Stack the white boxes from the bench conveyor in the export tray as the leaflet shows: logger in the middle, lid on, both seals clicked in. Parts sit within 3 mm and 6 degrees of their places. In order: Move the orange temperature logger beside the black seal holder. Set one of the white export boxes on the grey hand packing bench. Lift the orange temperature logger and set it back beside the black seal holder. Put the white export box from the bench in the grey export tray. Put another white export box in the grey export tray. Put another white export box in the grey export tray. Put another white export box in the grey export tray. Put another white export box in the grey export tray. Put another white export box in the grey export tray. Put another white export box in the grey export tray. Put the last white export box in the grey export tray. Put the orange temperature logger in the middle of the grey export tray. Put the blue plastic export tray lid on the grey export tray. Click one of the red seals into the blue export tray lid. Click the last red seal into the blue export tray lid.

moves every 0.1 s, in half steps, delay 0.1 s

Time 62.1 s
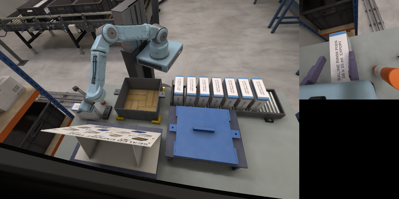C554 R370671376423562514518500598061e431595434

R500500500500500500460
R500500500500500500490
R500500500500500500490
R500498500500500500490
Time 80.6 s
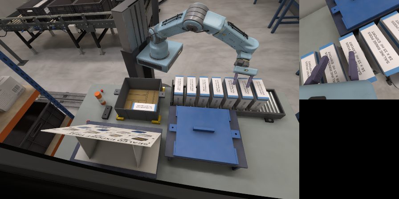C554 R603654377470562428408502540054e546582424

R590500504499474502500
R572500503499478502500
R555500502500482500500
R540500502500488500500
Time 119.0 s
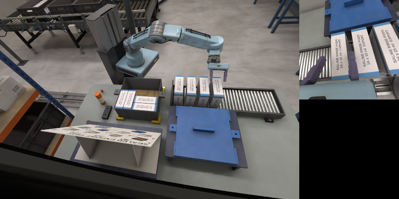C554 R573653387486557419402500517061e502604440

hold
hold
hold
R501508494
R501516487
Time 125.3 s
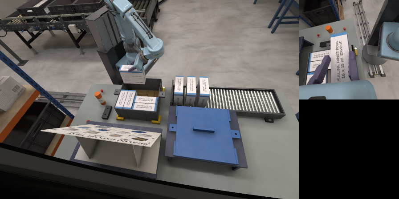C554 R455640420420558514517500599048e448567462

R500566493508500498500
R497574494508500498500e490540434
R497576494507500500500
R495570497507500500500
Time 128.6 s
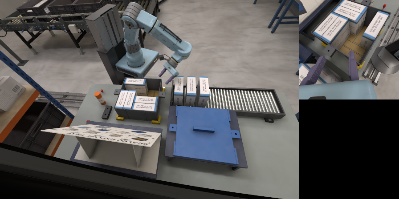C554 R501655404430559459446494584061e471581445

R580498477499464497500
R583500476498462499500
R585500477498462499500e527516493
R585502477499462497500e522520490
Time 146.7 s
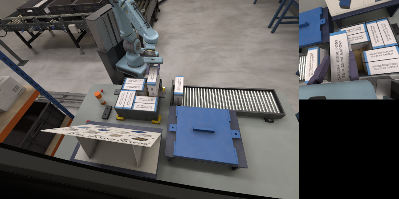C554 R483642398488561421401502517048e444560482

R489580503498500487500
R493582505498500487500
R494574503498500487500
R496562500499498490500e480540426
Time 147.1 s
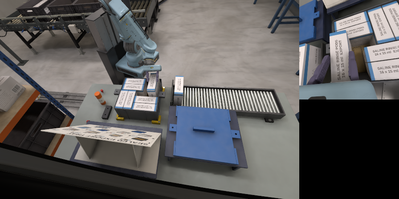C554 R481659398492560421402510517048e438566464

R499542502e489532447
R502528501
R502516501
R500510500
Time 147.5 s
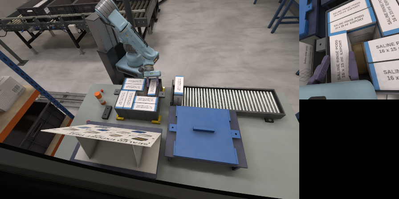C554 R480669398496560420402514516048e436573452

hold
hold
hold
R500500500500500500510
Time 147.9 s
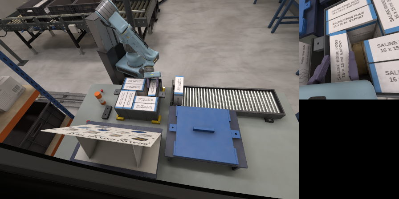C554 R481671398495560420402514516048e436574450

R500500500500500500506
hold
hold
R500490500
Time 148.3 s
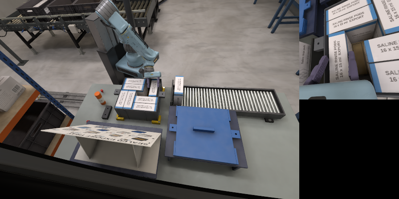C554 R481671398496560420402514516054e436574450

R500474500
R513462501
R536458498501500503500
R562460497502500508500e535490516
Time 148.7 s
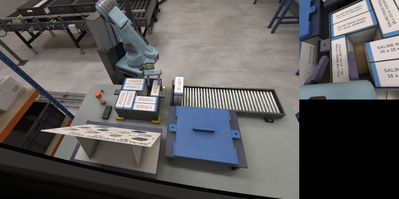C554 R483665398495560420402514516054e437570455

R584460495502500508500e547498499
R597464496501500510500e556506486
R601470496503500511500e562514476
R592482498502500508500e560518472
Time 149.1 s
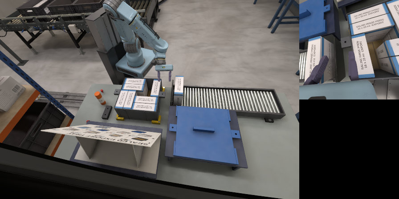C554 R501656397491561421402507517054e447570456

R578488497500500507500e554520474
R562494497500500507500
R543496497501500505500
R531496499
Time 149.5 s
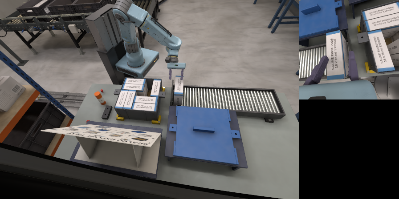C554 R517654397487562422401501517054e458574451

R519498499
R510500499
hold
hold
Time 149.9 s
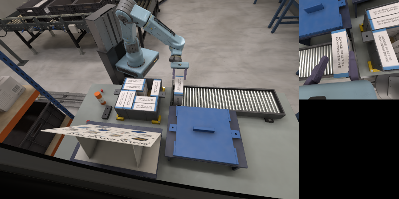C554 R521654397487562422401501517054e462575450

R500508493499500502507
R500516484
R501520478
R501520475
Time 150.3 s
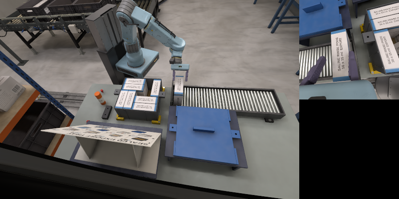C554 R521655395487561422401500517061e463576448

R500516479
R501510487
hold
hold
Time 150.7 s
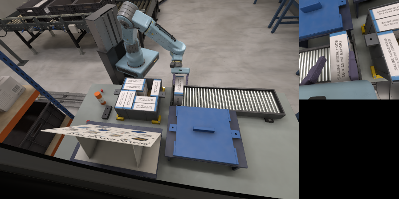C554 R521659391486561422401500517061e464579445

hold
R500500500500500500460
R500500500500500500460
R500500500500500500460
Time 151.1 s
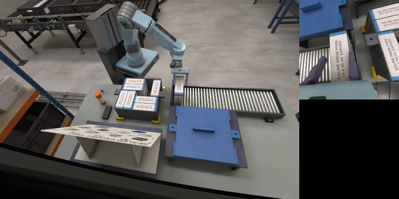C554 R521659391487561422401500517053e464579445

R500500500500500500460
R500500500500500500490
R500500500500500500490
R500498500500500500490
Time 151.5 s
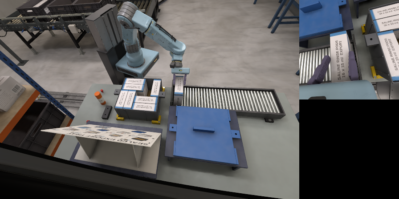C554 R521659391487561422401500517048e464579445

R500486500
R500468500e486488513
R500446500e480480523
R495430501e477470535
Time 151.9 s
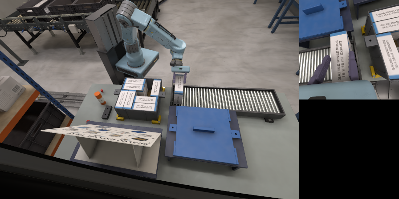C554 R521655391486561422401500517047e463578446

R479424504
R459430506
R434444510
R415460515
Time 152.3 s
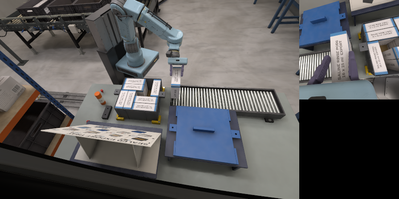C554 R515639392487561422401500517047e456570456

R405478517e448464581
R402492517501500498500e458468584
R405502517e478472586
R407502518
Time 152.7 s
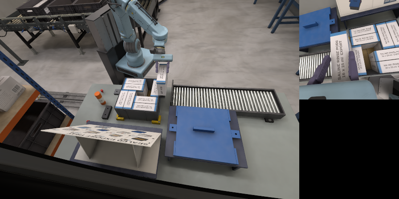C554 R497636395487562422401500516047e445562473

R425504514
R437504512500502500500
R453502510
R461502507
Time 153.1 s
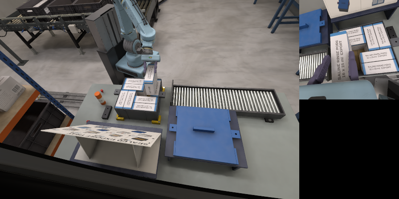C554 R478637398487562422401500517047e447558491

R472502505
R480500502
R486498504
R492498502
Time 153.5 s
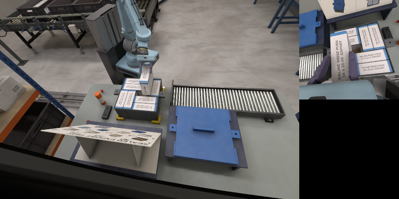C554 R473637399487562422401500517047e450557497

hold
hold
hold
R499502502498500499500
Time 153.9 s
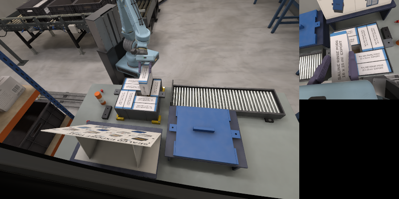C554 R472637399487562422401500517047e451557498

R501508503
R501520503
R502532501
R500550500
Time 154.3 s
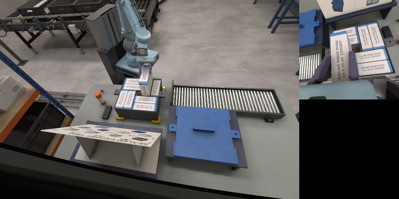C554 R472640399487561422401500517047e449557496

R500566500e443520402
R500576500e443532386
R502576501e460540389
R503570502500498500500e477542404
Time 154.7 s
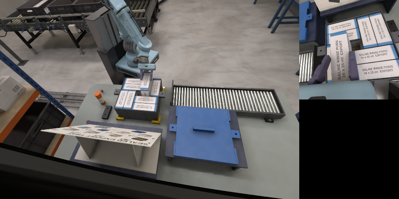C554 R472655399487561422401500517047e438561476

R502556501
R501542503
R502528501
R500516500
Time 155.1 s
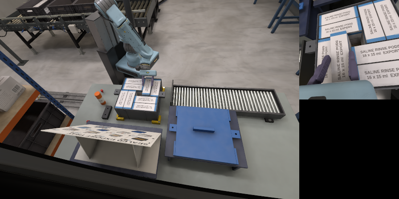C554 R472667399487561422401500516047e435569459

R500508500
R499504502
hold
hold
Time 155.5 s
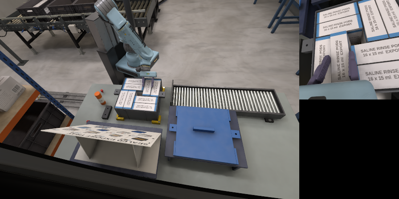C554 R472669399487561422401500516047e435571455

hold
R501500498500500500510
R500500500500500500507
R500500500
hold
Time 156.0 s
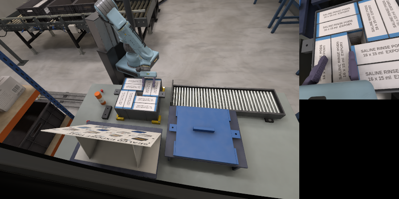C554 R472669399487561422401500516057e435571455

R500494500
R500482500
R510476494500502500500
R529484482
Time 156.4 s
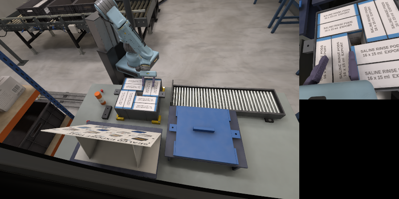C554 R472667399487561422401500516055e435569458

R540492475500502500500
R536498477e513514473
R529500482500502500500e510514475
R518502489e506510482
